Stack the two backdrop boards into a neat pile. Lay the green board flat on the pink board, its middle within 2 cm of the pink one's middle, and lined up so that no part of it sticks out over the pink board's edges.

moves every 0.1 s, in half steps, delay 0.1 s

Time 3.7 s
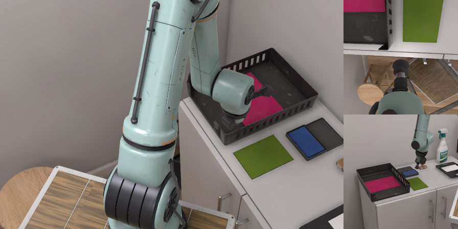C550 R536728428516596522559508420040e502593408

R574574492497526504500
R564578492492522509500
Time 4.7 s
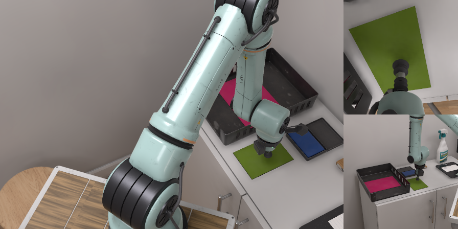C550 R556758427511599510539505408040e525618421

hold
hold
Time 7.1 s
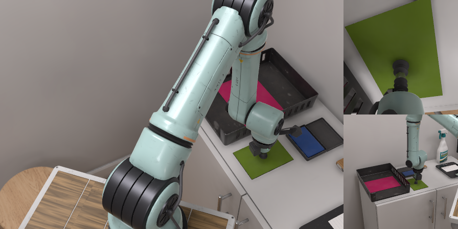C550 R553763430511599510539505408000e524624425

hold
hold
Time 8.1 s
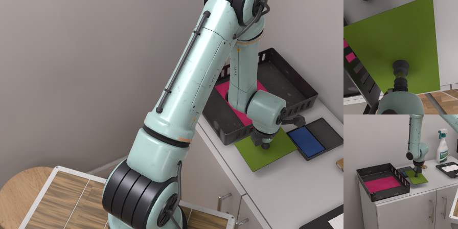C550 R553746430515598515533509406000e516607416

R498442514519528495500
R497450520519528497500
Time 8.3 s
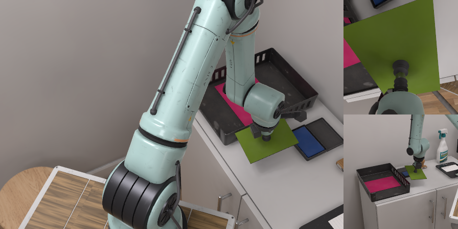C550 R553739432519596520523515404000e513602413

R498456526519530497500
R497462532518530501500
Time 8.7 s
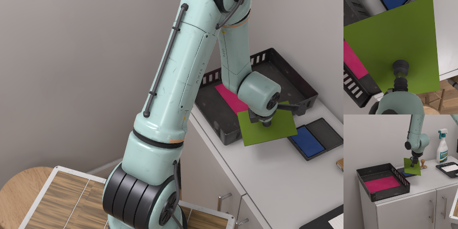C550 R553731437525593527503527404000e509598411

R496476548515530510500
R496480548512530512500
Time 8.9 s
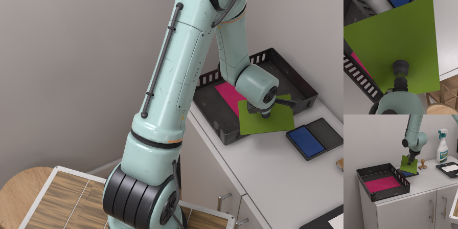C550 R552727443526592531488535407000e505596410

R496484552512530512500
R496490552512530512500
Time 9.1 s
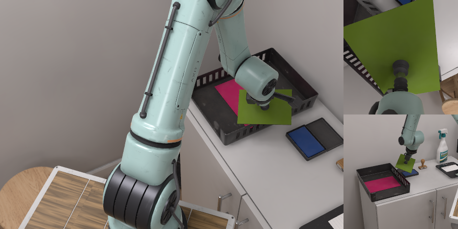C550 R552725449525591532476538411000e503596412

R495496554512530514500
R497498554510530514500
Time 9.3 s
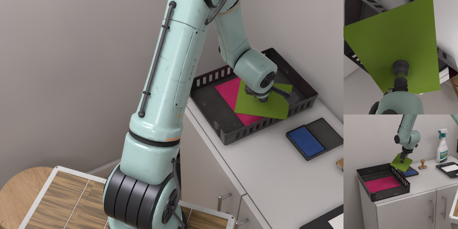C550 R551724454525591533466540415000e502597413

R496500552506530515500
R496504550503530517500e467528543
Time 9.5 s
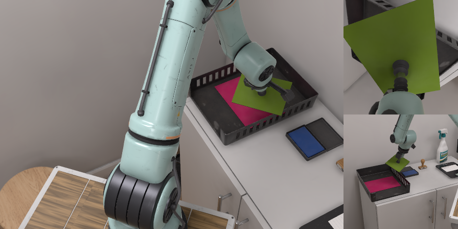C550 R551724461523591533451541423000e499600418

R496510548499530518500e466536549
R496512548495528519500e466540549
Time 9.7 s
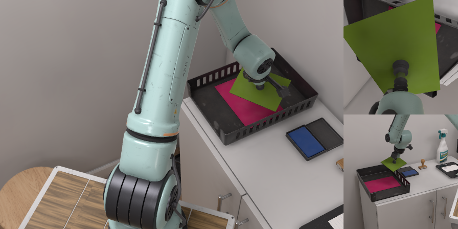C550 R551725467521592532440538430000e495604423

R497514544491528519500
R496520540489528518500
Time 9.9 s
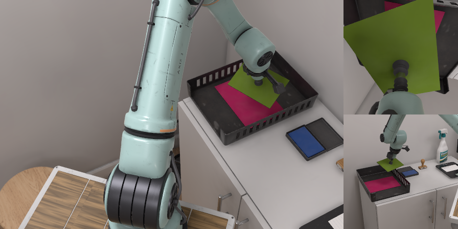C550 R550726471518594528432533434000e493606426

R496524536487528516500
R499532534487528516500
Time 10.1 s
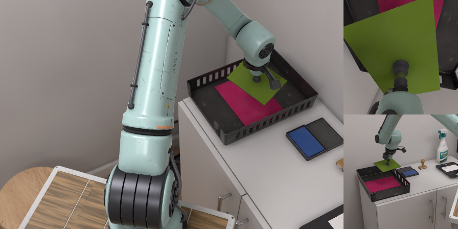C550 R550729477513597520421523443000e489615434

R499540532485526516500
R498554528481524515500
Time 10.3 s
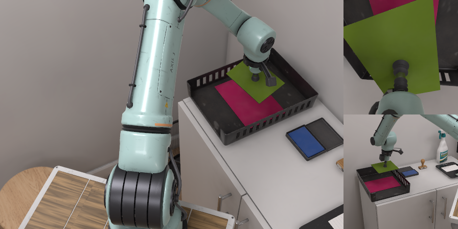C550 R550734481509599514414515451000e489622439

R498566524482520513500
R499574516486512510500
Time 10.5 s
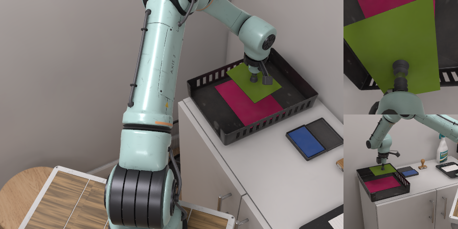C550 R549740484504600506410506458000e490632443

R501572508
R500558502e507550517
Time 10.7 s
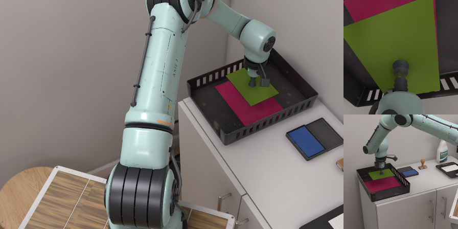C550 R550747485501600501408502461000e491636445

R500542500500500500500e502536512
R500520500
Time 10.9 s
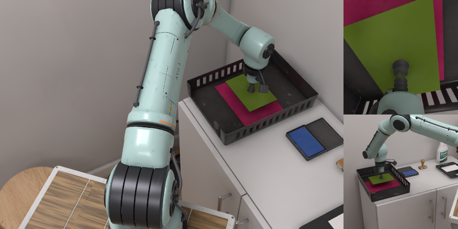C550 R549755486501600501408501461000e492644448

R500504498
hold
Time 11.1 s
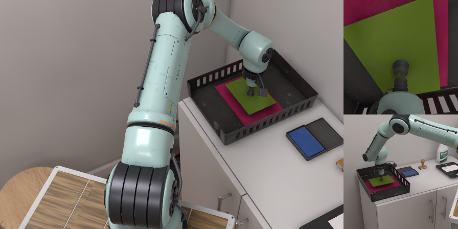C550 R550757486501600501408501461000e493644448

hold
hold
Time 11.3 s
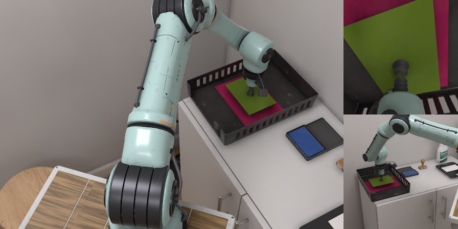C550 R550757486501600501408501461000e493644448

R498502498
R499508496
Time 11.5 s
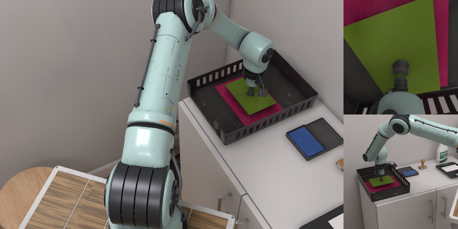C550 R550757486501600501408501461000e493644448

R501510496
R501508496
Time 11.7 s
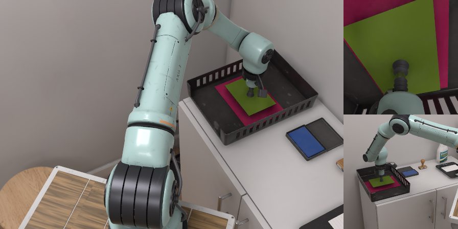C550 R550758486501600501408501461000e493645448

R500508498
R498508498
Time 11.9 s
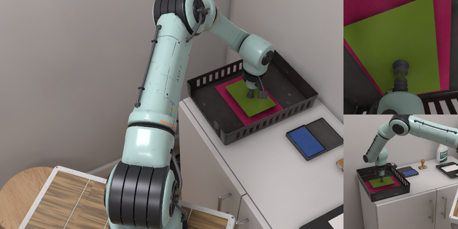C550 R550759486501600501408501461000e493645448

R498510498
R500510498
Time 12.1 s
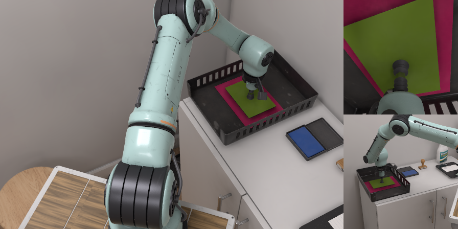C550 R550761485501600501408501461000e493647448

R500508498
R500508500
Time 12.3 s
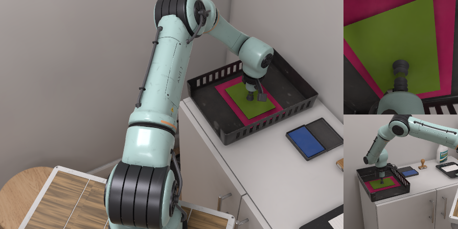C550 R550762485501600501408501461000e494647448

R498510500
R498498500
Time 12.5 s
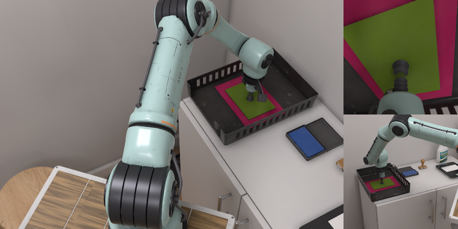C550 R550762485501600500408501461000e494648449

hold
hold
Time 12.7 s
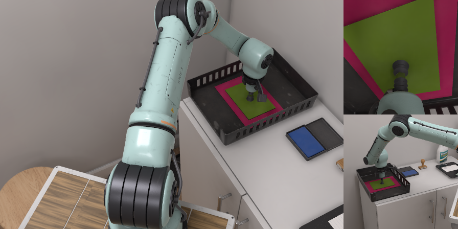C550 R550762485501600501408501461000e494648448

R500498498
hold
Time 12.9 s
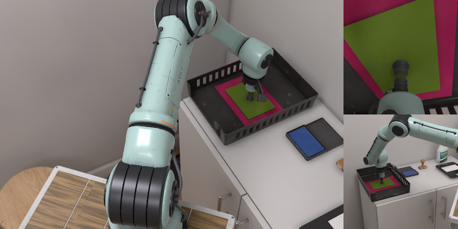C550 R550762485501600500408501461000e494648449

hold
R500498500500500500530
